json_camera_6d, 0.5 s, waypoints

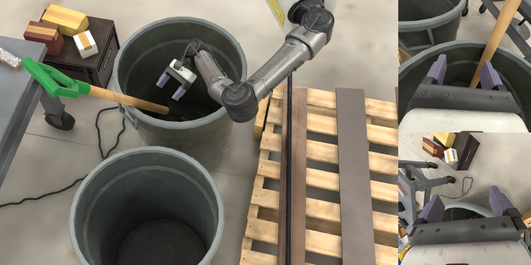R -129 -591 2109, -52 25 81, 81 -16 57, 94. L -110 -153 1933, -61 78 10, -72 -61 35, 70. Base. Camera 2274, -3 -48 -88
{"right": {"position": [-0.129, -0.591, 2.109], "rotation": [-0.270, -0.955, 0.122, 0.807, -0.156, 0.569], "gripper": 0.094}, "left": {"position": [-0.110, -0.153, 1.933], "rotation": [-0.333, -0.141, -0.932, -0.716, -0.605, 0.348], "gripper": 0.070}, "base": [0.000, 0.000, 0.000]}

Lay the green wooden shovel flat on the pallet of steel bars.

{"right": {"position": [-0.129, -0.591, 2.109], "rotation": [-0.271, -0.955, 0.123, 0.807, -0.156, 0.569], "gripper": 0.094}, "left": {"position": [-0.170, -0.188, 2.004], "rotation": [-0.200, -0.310, -0.929, -0.699, -0.619, 0.357], "gripper": 0.070}, "base": [0.000, 0.000, 0.000]}
